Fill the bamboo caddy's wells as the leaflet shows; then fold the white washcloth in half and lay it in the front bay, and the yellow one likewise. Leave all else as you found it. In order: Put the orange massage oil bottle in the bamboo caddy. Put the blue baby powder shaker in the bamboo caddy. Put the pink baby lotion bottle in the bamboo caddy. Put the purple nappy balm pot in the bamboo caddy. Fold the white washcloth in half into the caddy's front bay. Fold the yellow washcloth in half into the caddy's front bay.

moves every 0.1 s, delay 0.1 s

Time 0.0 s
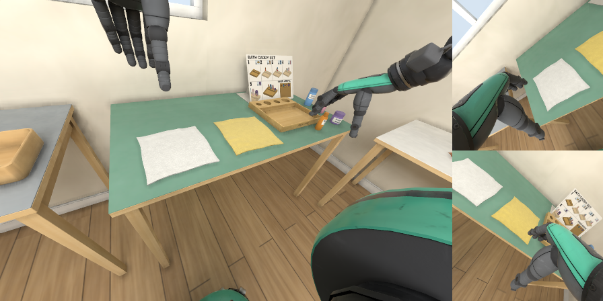C541 R578545340500600499450500586096t515488623i521606624m504606625r487607622l472604602e619554267 L472518316500600500551500414096t515512623i521394624m504394625r487393622l472396602e420490243 E469531

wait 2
R499501501
R497503503499500501500
R495505504499501502500e497505505
R494506506499501503500e495510508
R491508508499501504500e494511509
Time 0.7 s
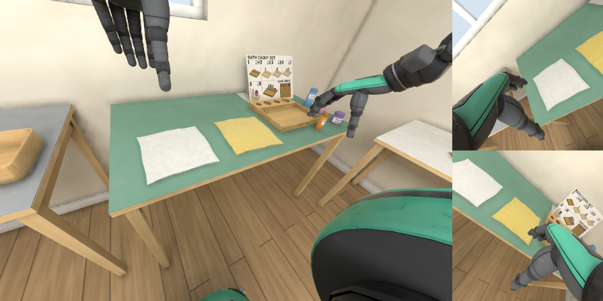C541 R577546341498600498450501587096t515488623i521606624m504606625r487607622l472604602e618554268 L472518317500600500551500414096t515512623i521394624m504394625r487393622l472396602e420490243 E469531

R489510510498501504500e494509510
R486510511497500505500e493509512
R482511512497500505500e492510514
R479512513498500505500e490511515
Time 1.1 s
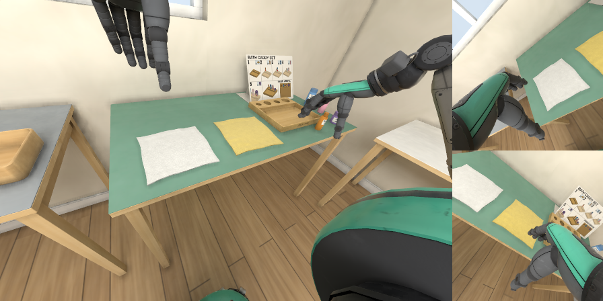C541 R572550345492600495451500587096t515488623i521606624m504606625r487607622l472604602e616558272 L472518317500600500551500414096t515512623i521394624m504394625r487393622l472396602e420490243 E469531

R476512514498500504500e489511516
R473510515498500504500e487509519
R470509514498500504500e486508521
R468508514498499503500e485507522
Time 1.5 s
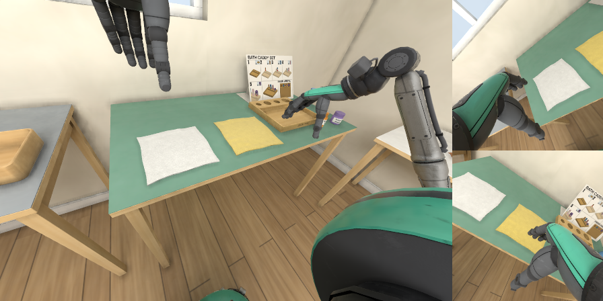C541 R561555351486599491450501587096t515488623i521606624m504606625r487607622l472604602e611562279 L472518317500600500551500414096t515512623i521394624m504394625r487393622l472396602e420490243 E469531

R466507514498499502500e484505523
R464505514499499501500e483502523
R463503513e483501522
R463501511501499500500e483499522
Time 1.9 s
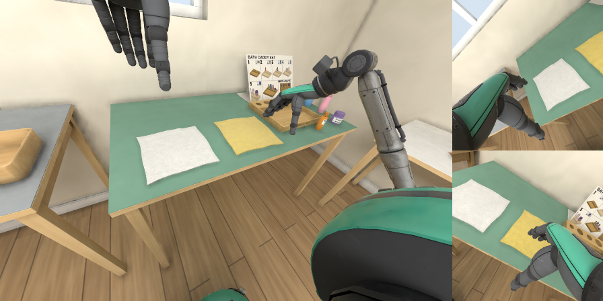C541 R547558357484598488449502586096t515488623i521606624m504606625r487607622l472604602e605564289 L472518317500600500551500414096t515512623i521394624m504394625r487393622l472396602e420490243 E469531

R464500510501499499500e484497521
R466499510501499498500e485494520
R468498509502500498500e485492519
R471497508503500497500e486492517
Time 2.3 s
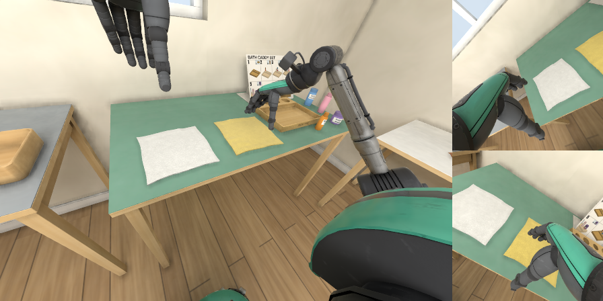C541 R531558362486598488447503585096t515488623i521606624m504606625r487607622l472604602e598561299 L472518317500600500551500414096t515512623i521394624m504394625r487393622l472396602e420490243 E469531

R474496507503500497500e488490515 L500499499
R477495506504501497500e489489513
R480496506504501496500e491489511
R483496505504501496500e492488510
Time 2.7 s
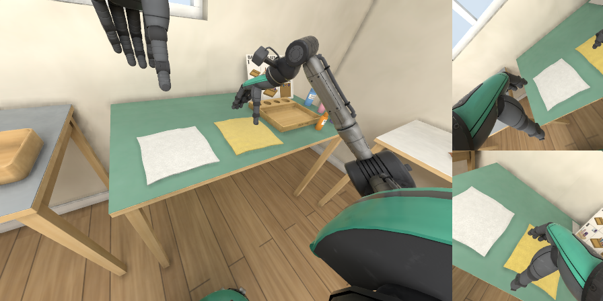C541 R520557365492599492448503585096t515488623i521606624m504606625r487607622l472604602e592557306 L472518316500600500551500414096t515512623i521394624m504394625r487393622l472396602e420490243 E469531

R486496505503501497500e494489508
R489496505503501497500e495490507
R492496504503501498500e497491505
R494497503503501498500e498493504
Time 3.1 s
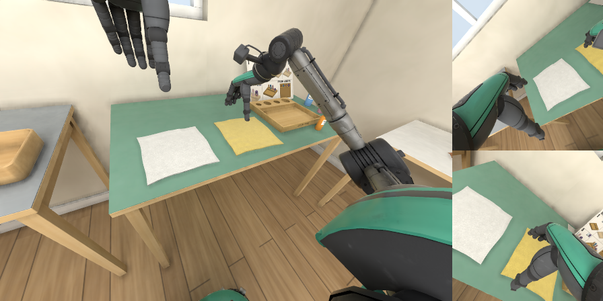C541 R514556368498600497449502586096t515488623i521606624m504606625r487607622l472604602e589552310 L472518317500600500551500414096t515512623i521394624m504394625r487393622l472396602e420490243 E469531

R496498502502501498500e498495503
R497499501501501499500e499497501
hold
hold
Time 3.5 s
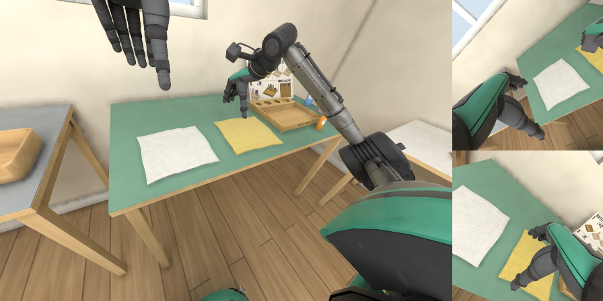C541 R512555369500600500451500587096t515488623i521606624m504606625r487607622l472604602e588550311 L472517316500600500551500414096t515512623i521394624m504394625r487393622l472396602e421490243 E469531

hold
hold
hold
Lr500502501
Li501500500m501500500r500525500l501510505
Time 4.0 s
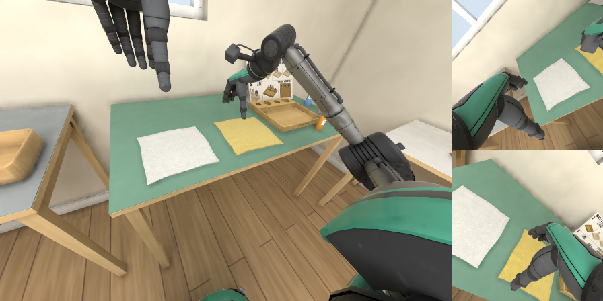C541 R512555369500600500451500587096t515488623i521606624m504606625r487607622l472604602e588550311 L472518317500600500551500414096t515512623i521394624m504394625r487393622l472396602e420490243 E469531

Li502500500m502500500r501555484l504540505
Li502500500r502559458l507562483
Lr502538446l506552457
Lr502513462l503524456
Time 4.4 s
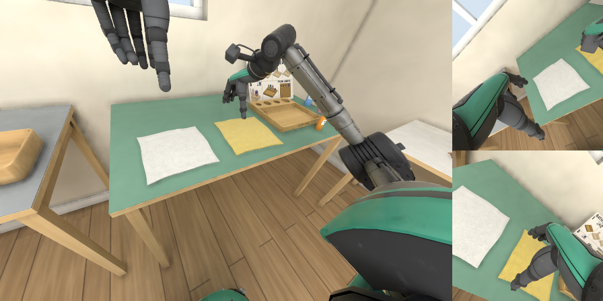C541 R512555369500600500451500587096t515488623i521606624m504606625r487607622l472604602e588550311 L472518317500600500551500414096t515512623i523394624m506394625r489455593l477450598e420490243 E469531

Ll500502475
Lr500500496l500499491
Ll500499497
B500497500
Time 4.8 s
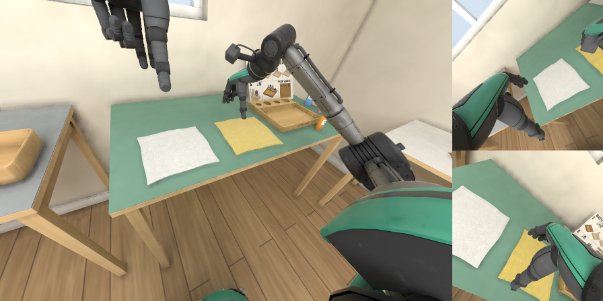C541 R512555369500600500451500587096t515488623i521606624m504606625r487607622l472604602e588550311 L472518317500600500551500414096t515512623i523394624m506394625r490460567l478461561e420490243 E469531

Ll501500499 B501492500
B502487500
B503482499
Ll500500499 B504476499
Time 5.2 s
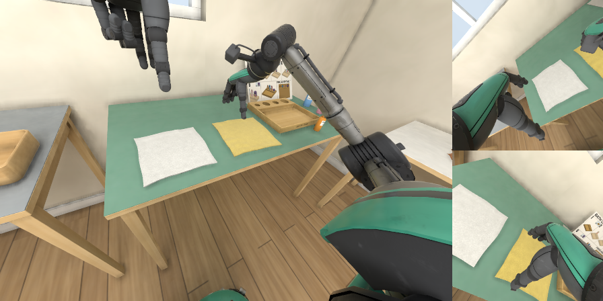C541 R512555369500600500451500587096t515488623i521606624m504606625r487607622l472604602e587550311 L472518317501600500551500414096t515512623i523394624m506394625r490460566l479461560e420490243 E469531

B505471499
B505467499
B506462499
B507457499
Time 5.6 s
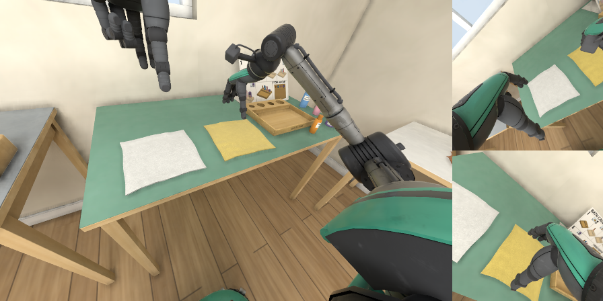C541 R512555369500600500451500587096t515488623i521606624m504606625r487607622l472604602e586550310 L472518317501600500551500414096t515512623i523394624m506394625r490460566l479461560e419490242 E469531

B508453499
B508449499
B508445498
B509442498
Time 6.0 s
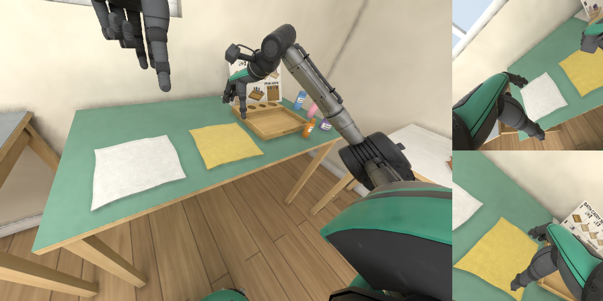C541 R512555369500600500451500587096t515488623i521606624m504606625r487607622l472604602e586550309 L472518317501600500551500414096t515512623i523394624m506394625r490460566l479461560e418490241 E469531

B510440498
B510437498
B510435498
B510433499
